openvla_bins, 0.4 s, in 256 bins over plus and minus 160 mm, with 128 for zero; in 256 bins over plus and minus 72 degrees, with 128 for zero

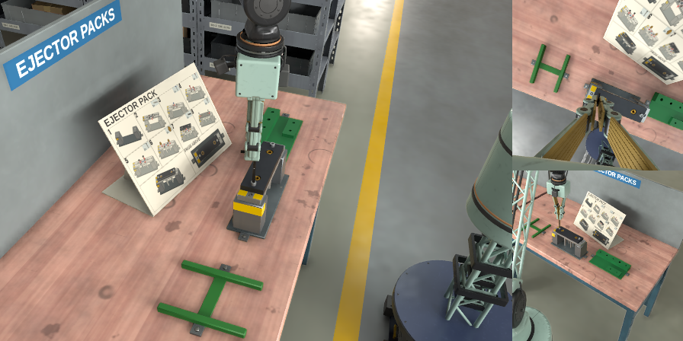R -8 -46 1003, -6 78 63, 4 -63 78, 4. Camera 821, 6 -78 -63

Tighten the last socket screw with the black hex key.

128 127 129 127 141 139 0
